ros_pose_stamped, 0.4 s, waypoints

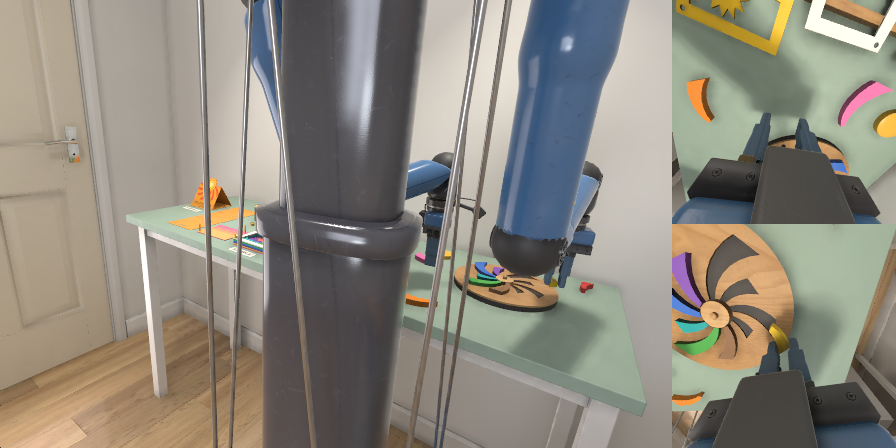R 381 -332 69, -1 -1 -100, -4 -100 1, 16. L 394 -68 62, 1 -1 -100, 99 -11 1, 37. Base. Camera -483 -134 379, 90 34 -28, 37 -93 6
right_pose: {position: {x: 0.3813, y: -0.3317, z: 0.0690}, orientation: {x: 1.000, y: -0.020, z: -0.003, w: 0.003}}
right_gripper: {position: 0.0161}
left_pose: {position: {x: 0.3939, y: -0.0677, z: 0.0617}, orientation: {x: 0.744, y: 0.669, z: 0.000, w: 0.004}}
left_gripper: {position: 0.0375}
base: {forward: 0.0000, left: 0.0000, turn_left: 0.000}

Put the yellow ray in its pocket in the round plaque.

right_pose: {position: {x: 0.3952, y: -0.2778, z: 0.0625}, orientation: {x: 0.998, y: 0.063, z: -0.001, w: 0.003}}
right_gripper: {position: 0.0129}
left_pose: {position: {x: 0.3908, y: 0.0452, z: 0.0627}, orientation: {x: 0.744, y: 0.668, z: 0.002, w: 0.002}}
base: {forward: -0.0001, left: -0.0001, turn_left: 0.000}
